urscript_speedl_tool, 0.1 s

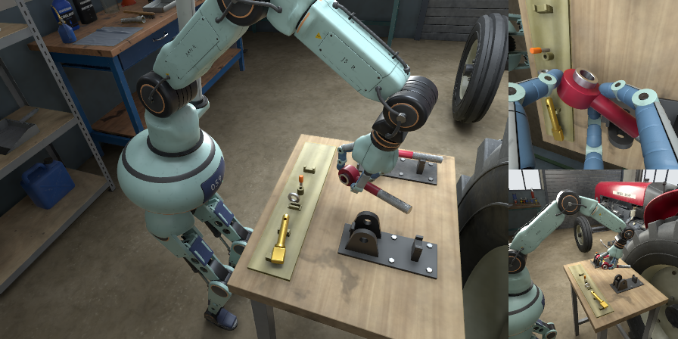R 191 551 582, -21 94 27, 59 34 -73, 36, tips 0 -47 146, 12 9 145, -12 9 145. Base. Camera 671, -6 65 76, 100 9 0

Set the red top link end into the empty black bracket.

speedl(in_tool([-0.104, 0.168, -0.053, 0.04, -0.34, -0.96]), a=5)
rq_move(218)
set_thumb([0.000, 0.000, 0.000])
set_index([0.000, 0.000, 0.000])
set_middle([0.000, 0.000, 0.000])
set_base([0.000, 0.000, 0.00])
